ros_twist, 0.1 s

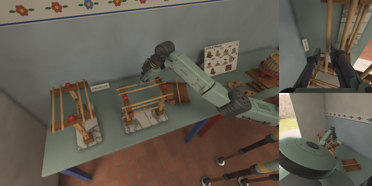R 862 384 1063, 38 18 -91, -89 33 -31, 27. Base. Camera 461 756 1590, 49 -42 -76, -65 -76 0

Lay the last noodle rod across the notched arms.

twist: {linear: {x: -0.034, y: -0.145, z: 0.135}, angular: {x: -0.15, y: 0.23, z: 0.72}}
gripper: {position: 0.027}
cmd_vel: {linear: {x: 0.000, y: 0.000}, angular: {z: 0.00}}
